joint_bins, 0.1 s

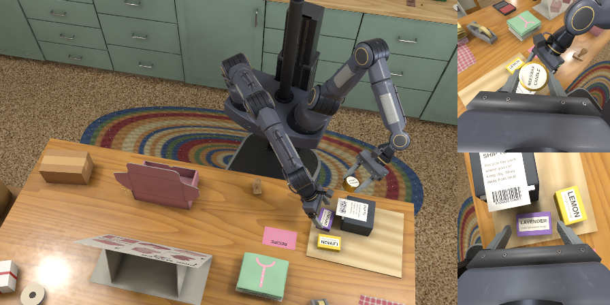R joints -46 84 3 39 9 51 125, 460 377 62, -5 52 -85, 99 10 0, 97. L joints 22 2 -33 106 46 63 66, 391 433 228, 65 -41 -64, -53 -85 0, 56. Torso joints 440. Base. Camera 1338 440 1627, -51 -27 -82, -46 89 -1

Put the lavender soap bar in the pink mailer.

128 132 128 124 128 128 128 221 128 128 128 128 128 128 128 123 128 128 128 128
